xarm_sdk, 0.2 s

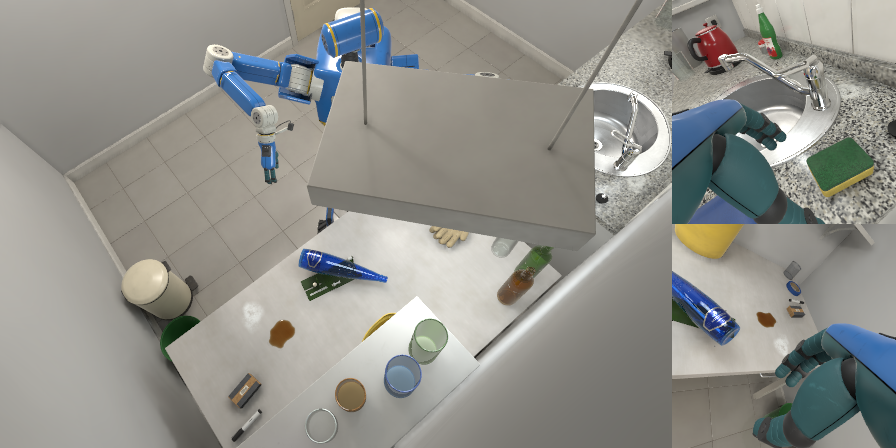R 510 -243 1105, 0 0 -100, 100 0 0, 48, tips 15 15 124, 21 78 126, 4 79 125. L 283 839 1044, 30 21 -93, 58 -82 0, 90, tips 15 6 124, 21 -99 125, 4 -100 125. Base. Camera 1354 191 2451, -43 -12 -89, -11 99 -8
right.set_servo_cartesian([509.7, -242.9, 1105.3, 179.9, 0.1, 89.7])
right.set_gripper_position(426)
right.move_thumb(15.0, 15.3, 124.4)
right.move_index(21.4, 78.4, 125.5)
right.move_middle(4.5, 78.6, 125.3)
left.set_servo_cartesian([283.1, 838.9, 1043.7, -179.8, -21.6, 35.1])
left.set_gripper_position(798)
left.move_thumb(15.3, 5.8, 124.1)
left.move_index(21.1, -99.2, 125.3)
left.move_middle(4.2, -99.6, 125.2)
base.move(0.0, 0.0, 0.0)

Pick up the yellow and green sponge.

right.set_servo_cartesian([509.9, -242.6, 1105.2, 180.0, 0.1, 89.7])
right.set_gripper_position(430)
right.move_thumb(15.0, 14.6, 124.4)
right.move_index(22.1, 78.2, 125.3)
right.move_middle(4.5, 78.7, 125.3)
left.set_servo_cartesian([292.3, 878.1, 1006.6, -179.8, -21.6, 34.6])
left.move_index(21.1, -99.4, 125.2)
left.move_middle(4.2, -99.4, 125.2)
base.move(-0.1, -0.1, 0.0)
